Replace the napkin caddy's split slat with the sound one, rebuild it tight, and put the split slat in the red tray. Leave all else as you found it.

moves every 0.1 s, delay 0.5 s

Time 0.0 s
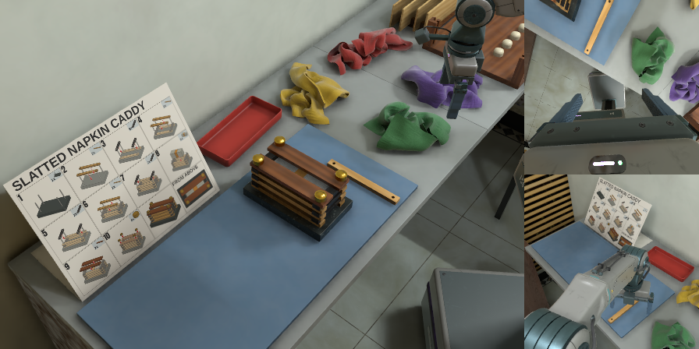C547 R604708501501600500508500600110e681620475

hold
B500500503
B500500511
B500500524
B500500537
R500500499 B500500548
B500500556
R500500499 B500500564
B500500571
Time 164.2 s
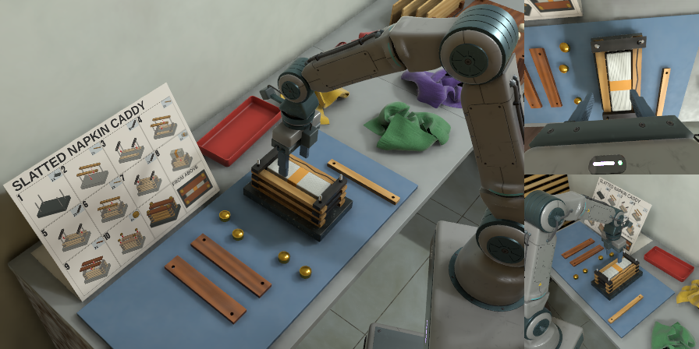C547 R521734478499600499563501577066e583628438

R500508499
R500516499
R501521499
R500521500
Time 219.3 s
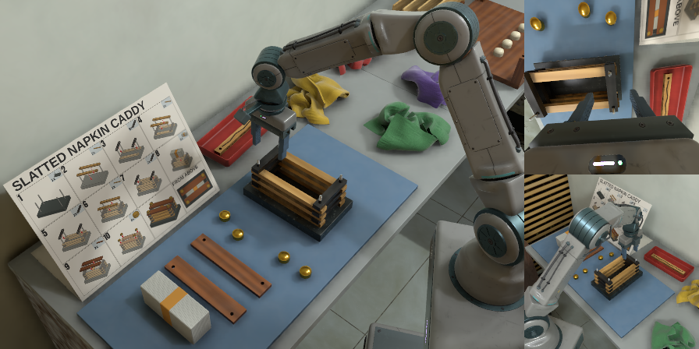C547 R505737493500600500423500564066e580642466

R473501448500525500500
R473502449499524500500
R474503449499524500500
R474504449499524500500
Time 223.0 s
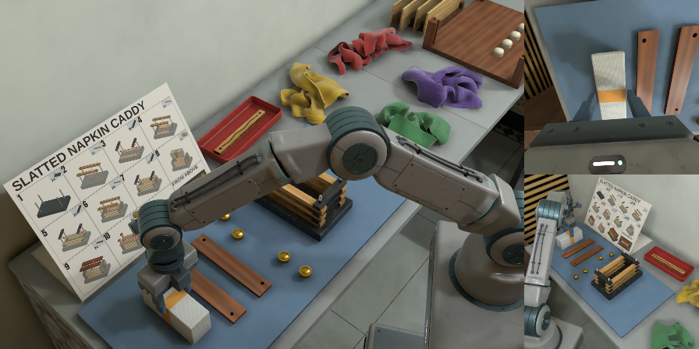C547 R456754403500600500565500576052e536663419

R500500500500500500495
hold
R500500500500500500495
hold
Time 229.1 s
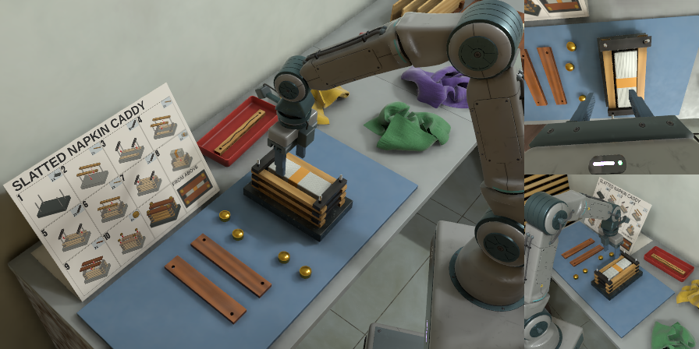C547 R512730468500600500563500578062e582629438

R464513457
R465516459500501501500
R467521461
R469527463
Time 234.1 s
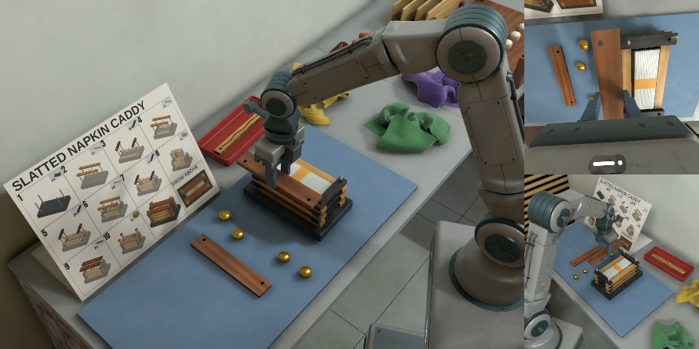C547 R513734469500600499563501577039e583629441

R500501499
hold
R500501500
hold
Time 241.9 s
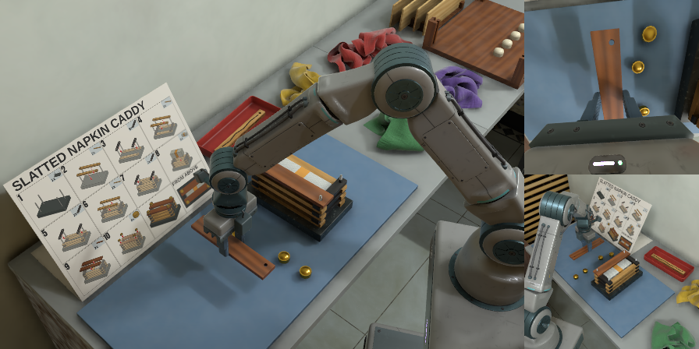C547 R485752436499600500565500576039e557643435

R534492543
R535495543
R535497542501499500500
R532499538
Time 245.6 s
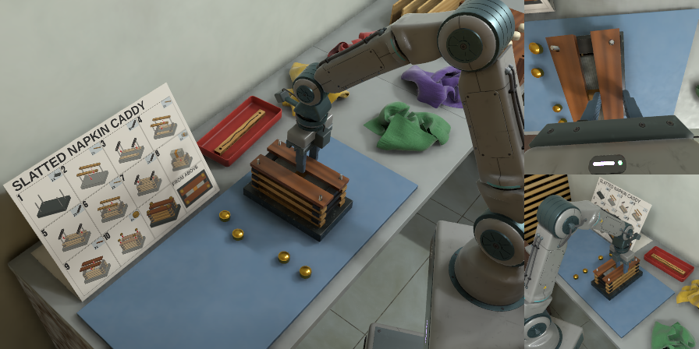C547 R527744485500600500563500577039e585631448

R500494500
R500483500
R495474495500498500500
R485472487500495500500
R474480478500493500500
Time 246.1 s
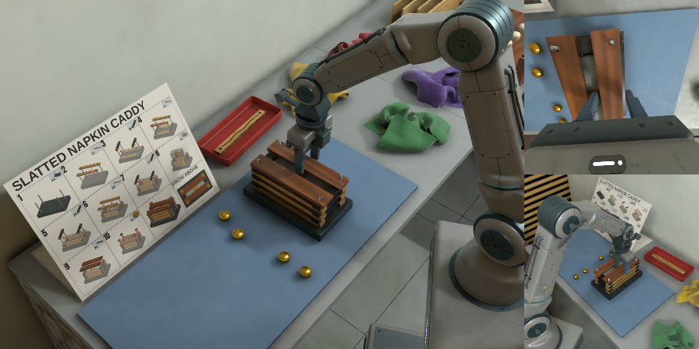C547 R527744485500600500563500577050e584631448

R465491471500491500500e489504498
R461498468500490500500
R459500467500490500500
R459503466500490500500
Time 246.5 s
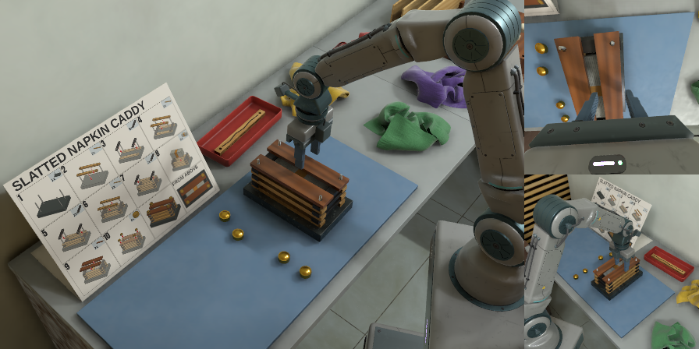C547 R526736484500600500562500579050e587629444

R460508467500490500500
R463516470500490500500
R467526473500491501500
R474535478499491501500
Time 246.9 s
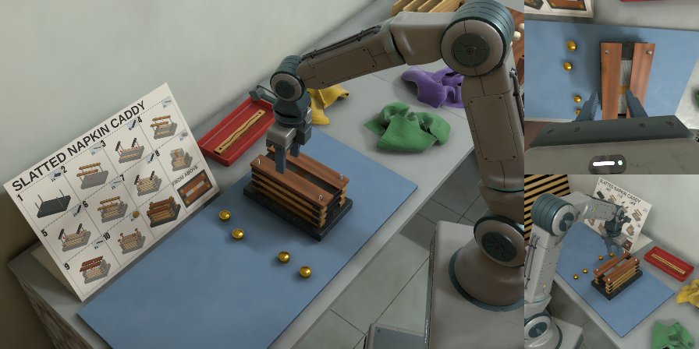C547 R511732472500600500551500586050e580631443

R481542484500490500500
R489542491500491500500
R494536495500493501500
R499525499500496501500
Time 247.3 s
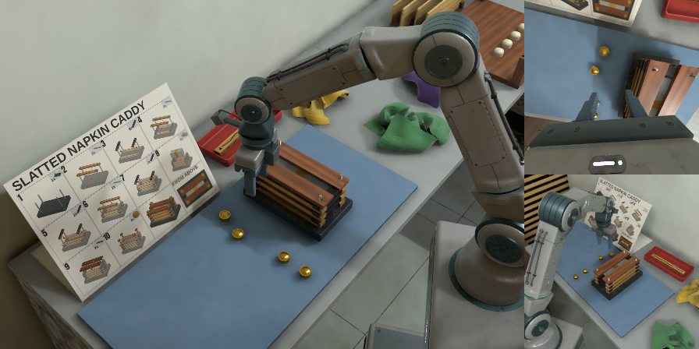C547 R496736461501600500539499592050e571636443

R500515500
R500508500
hold
hold
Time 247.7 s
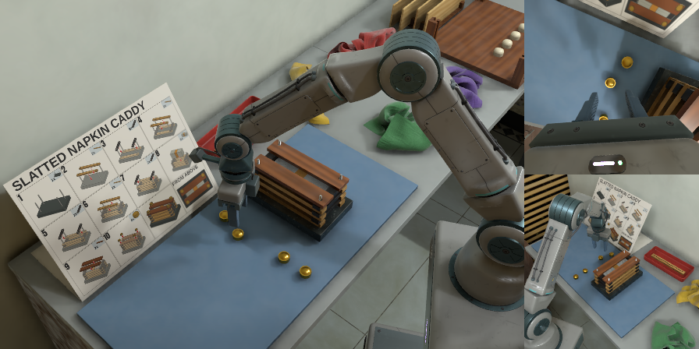C547 R487754453501600500525500597050e557646445

R500500499
hold
R500500500
hold
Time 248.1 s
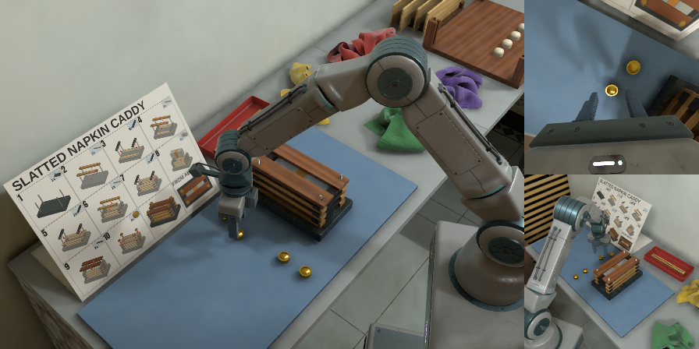C547 R487760453500600500523500597050e556648446

R500505500500500500492
R500513500
R500519500
R500518500
R500512500
hold
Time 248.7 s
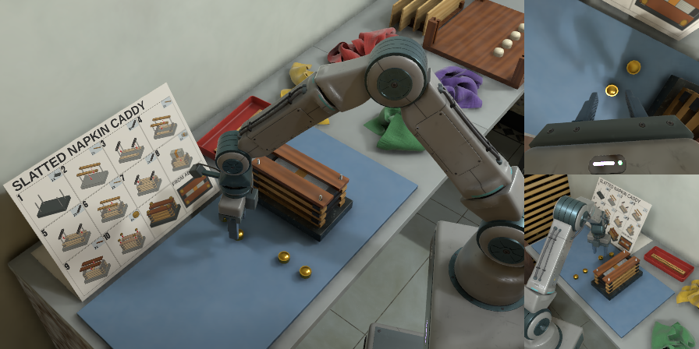C547 R487760453500600500523500597050e556648446

R500501501
hold
hold
R500500500500500500460
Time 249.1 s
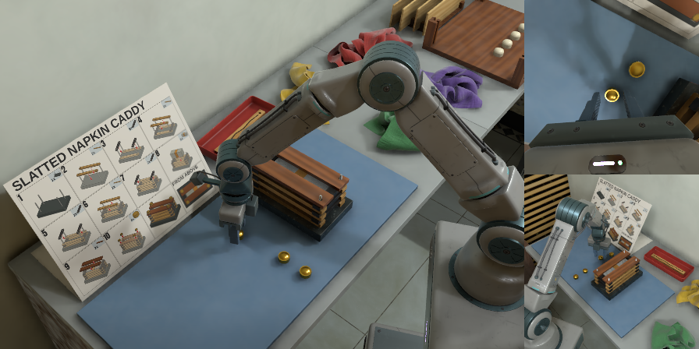C547 R487767453500600500523500597042e553651447

R501499500500500500460
R501499500500500500461
R500500500
R500494500500498500500
R500482500500496500500e509492504
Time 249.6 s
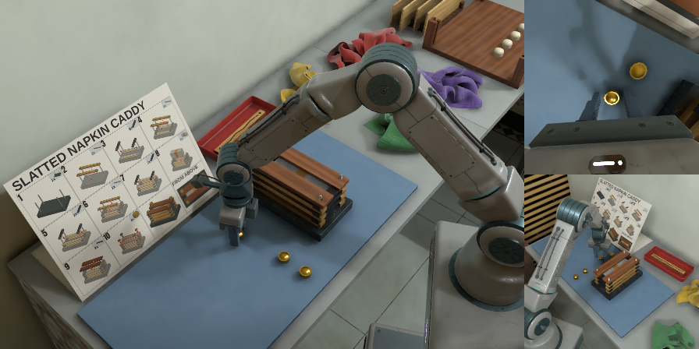C547 R487768453500600500523500597042e552652447

R501468502500484500500e516487507
R502459505500465500500
R505456510500450501500
R510457517500446500500
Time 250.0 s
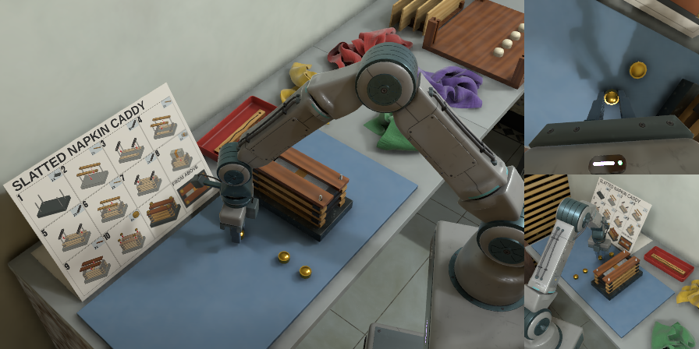C547 R487768453500600500523500597024e552652447

R515462525500445500500
R517468530500445500500
R520474535501445501500
R521480538501444501500
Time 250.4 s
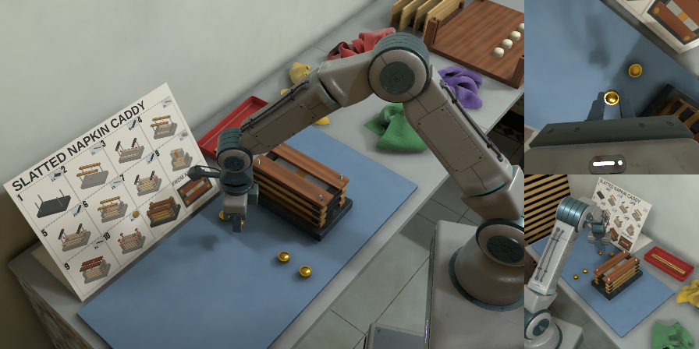C547 R487756454500600500497500600024e558647449

R523486540501444500500
R523490542501445500500
R523493542501445500500e528509529
R524496542500445500500
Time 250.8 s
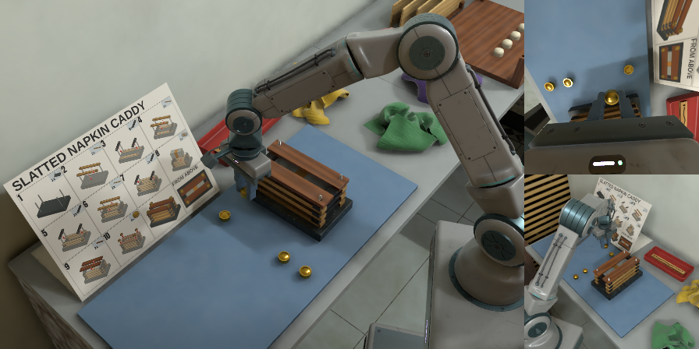C547 R493740463500600500426500567024e571642457

R523499540500448500500
R520501534501454501500
R514504524501466501500
R507506512500482500500
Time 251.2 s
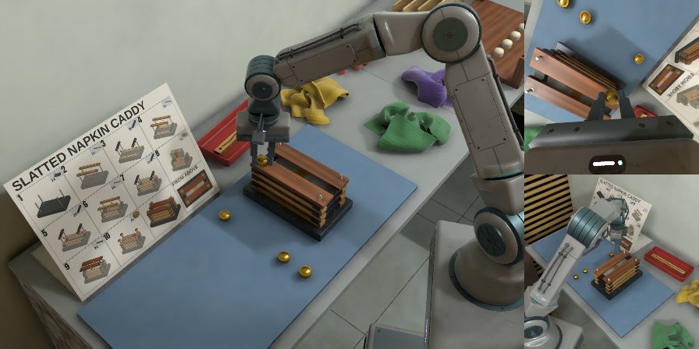C547 R502733480500600500400500492024e583642467

R501506504500493500500
R500504500
hold
hold
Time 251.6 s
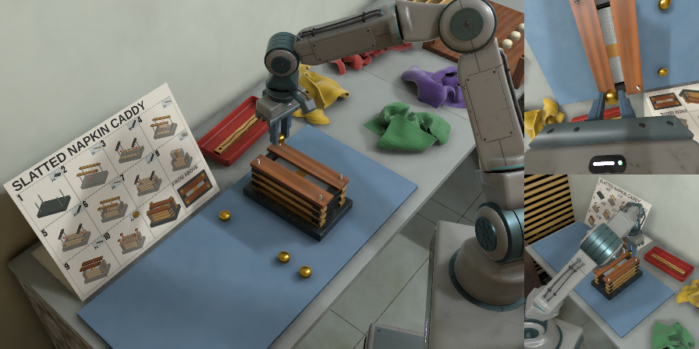C547 R513733498500600500437500422024e595648480

hold
hold
R500500500
hold
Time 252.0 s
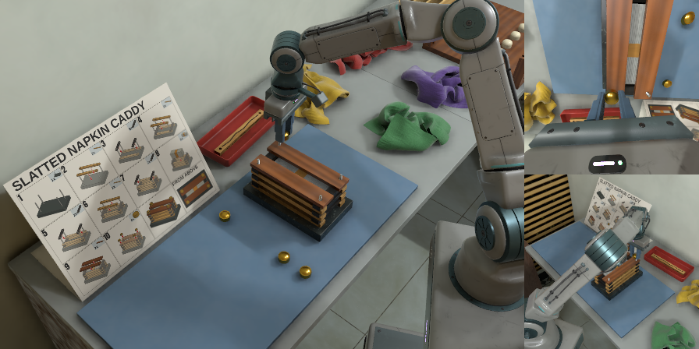C547 R514735499500600500446500416024e595649481

hold
R496502502
R492504505
R493505504
R497504502
R500503500
R500503500
R500503500
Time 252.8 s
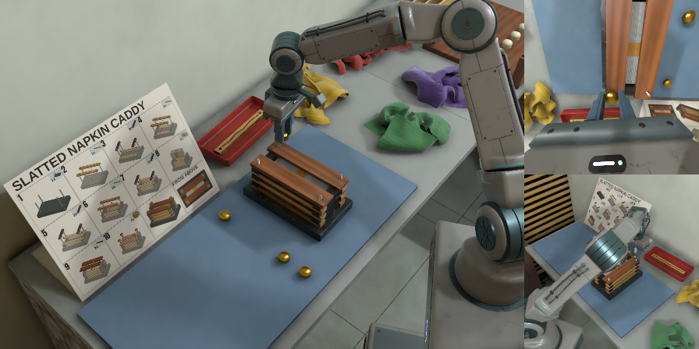C547 R512736500500600500446500416024e594650482

R500503500
R500503500
hold
hold
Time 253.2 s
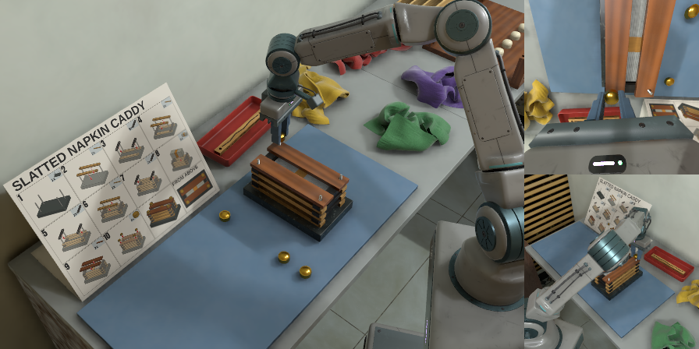C547 R511738501500600500446500416024e593651483

R500499500
hold
hold
R500501500500504500500
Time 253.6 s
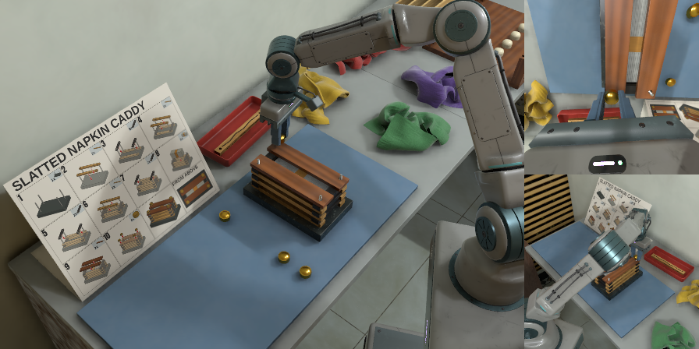C547 R511739501500600500446500416024e592652483

R500503500500511499500
R500503500500528499500
R500501500500546500500
R500500500500555500500
R500500500499556500500e492491487
R500500500499556500500
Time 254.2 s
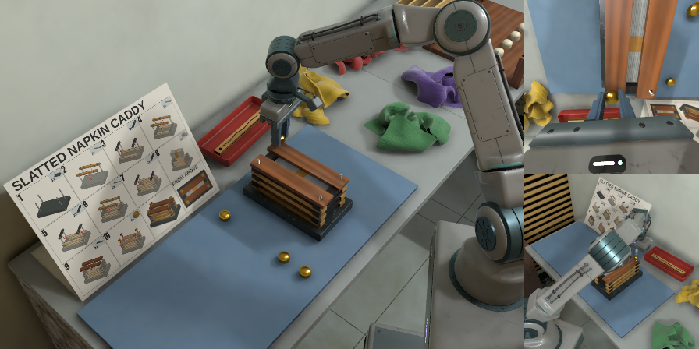C547 R512739501500600500442500418024e592651482

R500500500499557499500
R500500500500557499500
R500500500500557499500
R500500500499557499500
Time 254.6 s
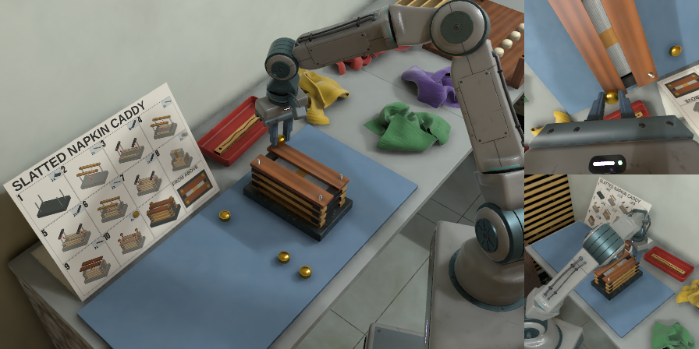C547 R512740501500600500408500462024e589648478

R500501500499557499500e492495489
R500501500499556499500
R500501500499556499500
R500501499499557499500
